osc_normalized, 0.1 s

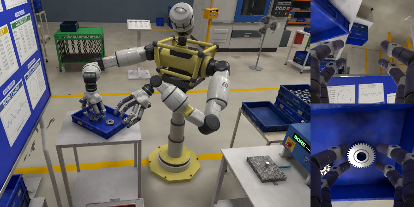R 747 -370 42, 0 0 -100, -2 -100 0, 77, tips 30 -50 235, 29 52 235, -29 51 235, -29 -51 235. L 801 -8 197, 67 -31 -67, 42 91 0, 99, tips 29 63 235, 29 -62 235, -29 -63 235, -29 63 235. Camera 1762 906 1063, -72 -49 -49, -58 82 4

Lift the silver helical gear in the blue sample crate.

[0.011, -0.036, 0.088, 0.001, -0.024, -0.007, 0.25, 0.000, 0.000, 0.000, 0.000, -0.008, -0.001, 0.000, 0.000, 0.000, 0.000, 0.000, 0.000, -0.001, -0.006, -0.001, 0.000, 0.000, 0.000, 0.01, 0.000, 0.000, 0.000, 0.000, 0.000, 0.000, 0.000, 0.000, 0.000, 0.000, 0.000, 0.000]
